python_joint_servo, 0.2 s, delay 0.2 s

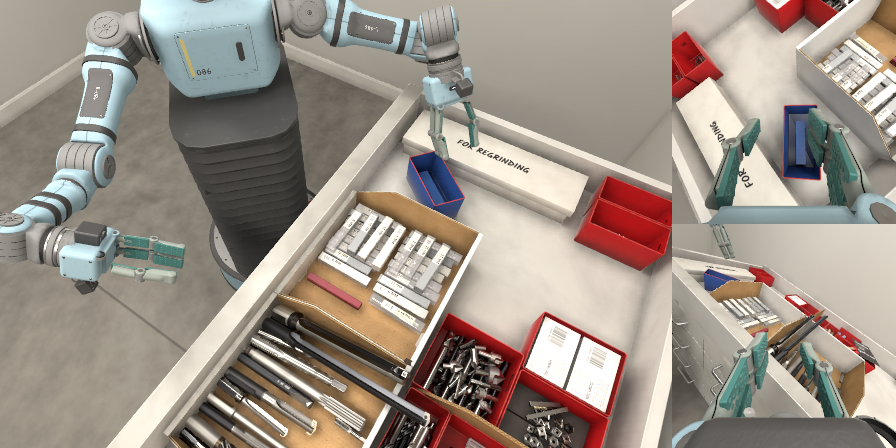R joints 67 15 51 79 -94 -86, 589 -118 228, 25 92 -30, 91 -12 41, 42. L joints 37 71 115 65 -106 -157, 408 458 192, 52 17 -84, 11 -99 -13, 60. Torso joints 278. Camera 954 93 839, -53 10 -84, 21 98 -1
right.servo_j([1.174, 0.258, 0.890, 1.380, -1.643, -1.505])
right.gripper.move(0.042)
left.servo_j([0.639, 1.239, 2.000, 1.140, -1.849, -2.746])
left.gripper.move(0.060)
torso.move(0.278)

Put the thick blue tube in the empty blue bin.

finish()
